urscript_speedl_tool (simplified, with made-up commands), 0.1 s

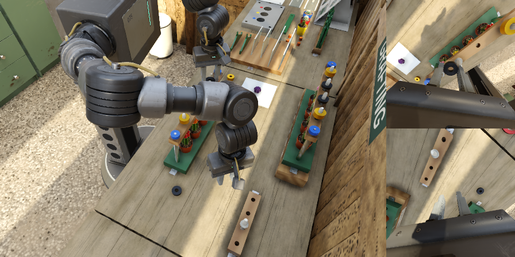R 91 677 362, -1 100 1, -95 0 -31, 28. L 55 604 703, 1 100 0, -98 1 -20, 33. Camera 847, 0 78 63, 100 0 0

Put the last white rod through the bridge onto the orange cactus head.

right: speedl(in_tool([0.207, -0.048, 0.092, 0.00, 0.00, 0.00]), a=5)
right: rq_move(190)
left: speedl(in_tool([0.006, 0.057, -0.002, -0.02, -0.01, -0.27]), a=5)
left: rq_move(254)
